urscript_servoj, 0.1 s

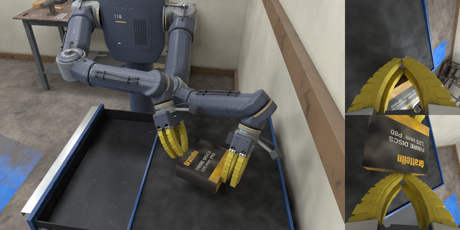R joints 83 -11 -87 67 -144 75 -9, 686 292 1037, 48 37 -80, 86 -38 34, 0. L joints 69 -2 57 71 23 -133 68, 770 449 1029, 44 -24 -86, 79 -34 50, 0. Camera 1339 349 1689, -80 -10 -60, -13 99 0
servoj([1.4530, -0.1847, -1.5222, 1.1697, -2.5142, 1.3011, -0.1640]) # right
rq_move(255) # right
servoj([1.2008, -0.0427, 0.9966, 1.2428, 0.3940, -2.3177, 1.1883]) # left
rq_move(255) # left

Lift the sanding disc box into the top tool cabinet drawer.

servoj([1.4604, -0.1191, -1.5323, 1.2544, -2.5368, 1.3275, -0.1123]) # right
servoj([1.2069, -0.0923, 0.9865, 1.2416, 0.3806, -2.3235, 1.1906]) # left
